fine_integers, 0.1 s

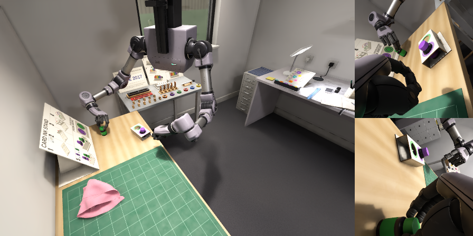R 477 -294 58, 49 23 -84, -26 96 11, 23, tips 15 29 124, 22 65 125, 5 68 125, -11 40 60, -27 38 55. L 462 150 93, 26 -20 -95, 15 98 -17, 0, tips 33 -78 95, 26 -110 122, 5 -40 64, -11 -37 59, -27 -36 54. Base. Camera 973 529 731, -71 -37 -60, -44 90 -3
47651,-29369,5837,-3060,25709,2463,2287,1471,2857,12425,2210,6516,12484,500,6771,12548,-1144,4025,6033,-2717,3781,5486,46243,15028,9299,1773,28508,-2678,0,3305,-7807,9461,2640,-10958,12155,500,-4007,6350,-1120,-3724,5883,-2685,-3624,5449,0,0,0

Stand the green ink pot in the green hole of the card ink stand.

47651,-29369,6486,-3059,25708,2471,838,1572,4064,12123,2214,6057,12375,500,6097,12344,-1142,4028,5835,-2717,3880,5289,46246,15030,9303,1774,28508,-2676,0,3300,-7801,9458,2647,-10975,12149,500,-4048,6382,-1099,-3729,5899,-2656,-3582,5480,-3,-11,-2
